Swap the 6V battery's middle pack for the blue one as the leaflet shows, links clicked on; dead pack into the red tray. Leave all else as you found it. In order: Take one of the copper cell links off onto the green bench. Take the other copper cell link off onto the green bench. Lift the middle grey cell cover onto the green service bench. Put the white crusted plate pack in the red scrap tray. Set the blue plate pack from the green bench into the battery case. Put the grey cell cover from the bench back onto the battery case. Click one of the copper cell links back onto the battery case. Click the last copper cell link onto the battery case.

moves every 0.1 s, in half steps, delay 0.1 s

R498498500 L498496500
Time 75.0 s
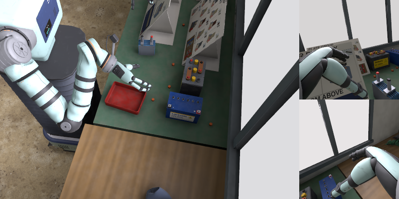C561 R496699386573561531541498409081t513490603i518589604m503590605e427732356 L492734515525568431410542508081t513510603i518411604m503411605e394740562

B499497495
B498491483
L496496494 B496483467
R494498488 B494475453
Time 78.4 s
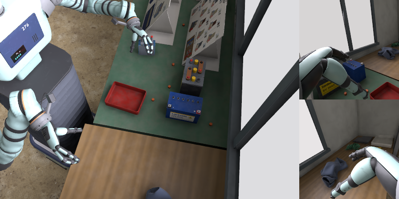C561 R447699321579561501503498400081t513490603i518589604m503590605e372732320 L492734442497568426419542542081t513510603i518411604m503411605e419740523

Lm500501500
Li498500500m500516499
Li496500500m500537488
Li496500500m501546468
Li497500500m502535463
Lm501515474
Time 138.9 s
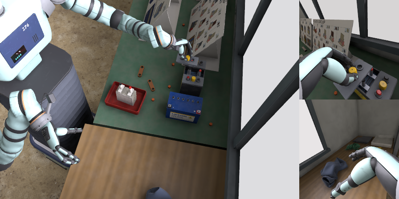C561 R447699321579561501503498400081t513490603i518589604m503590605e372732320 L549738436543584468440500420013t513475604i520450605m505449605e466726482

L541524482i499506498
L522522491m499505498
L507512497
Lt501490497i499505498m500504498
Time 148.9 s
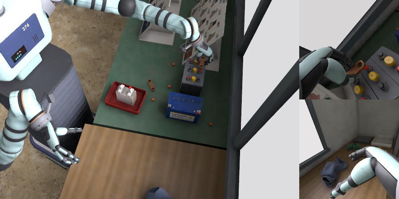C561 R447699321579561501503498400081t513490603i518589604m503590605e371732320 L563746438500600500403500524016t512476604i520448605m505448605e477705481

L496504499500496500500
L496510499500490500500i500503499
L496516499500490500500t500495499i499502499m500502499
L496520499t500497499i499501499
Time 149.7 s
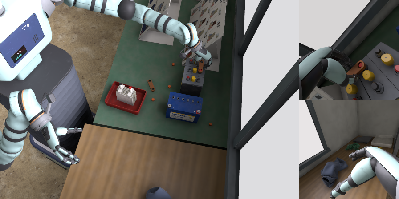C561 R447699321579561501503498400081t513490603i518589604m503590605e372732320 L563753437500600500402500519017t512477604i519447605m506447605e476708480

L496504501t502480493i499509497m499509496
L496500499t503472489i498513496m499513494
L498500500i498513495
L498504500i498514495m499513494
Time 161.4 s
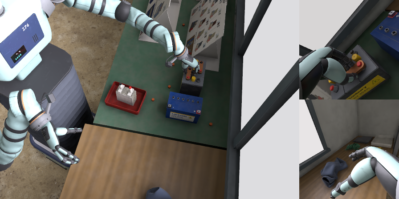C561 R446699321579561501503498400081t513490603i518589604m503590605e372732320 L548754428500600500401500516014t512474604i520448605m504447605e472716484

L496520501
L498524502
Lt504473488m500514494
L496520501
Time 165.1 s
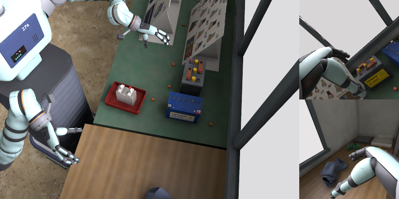C561 R447699321579561501503498400081t513490603i518589604m503590605e372732320 L510721441540591487410541513081t513510603i520411604m505410605e456717518

hold
hold
hold
hold
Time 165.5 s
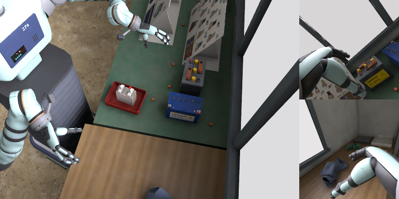C561 R447699321579561501503498400081t513490603i518589604m503590605e372732320 L510720441540591487410542513081t513510603i520411604m505410605e456717518

hold
hold
hold
hold
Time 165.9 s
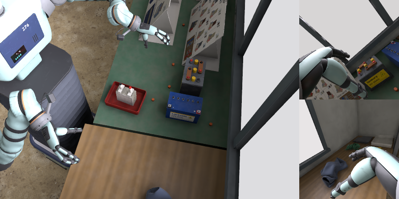C561 R447699321579561501503498400081t513490603i518589604m503590605e372732320 L510720441540591487410542513081t513510603i520411604m505410605e456717518

done
